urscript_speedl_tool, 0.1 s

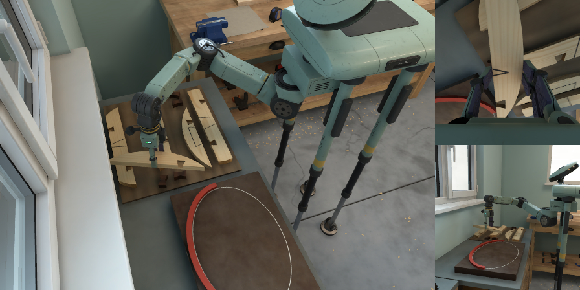R -213 976 788, 0 100 0, 8 0 100, 57. Base. Camera 1097, 0 76 65, 100 -1 0

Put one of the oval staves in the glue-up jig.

speedl(in_tool([-0.101, -0.197, 0.003, 0.00, -0.04, -1.16]), a=5)
rq_move(155)
set_base([0.000, 0.000, 0.00])
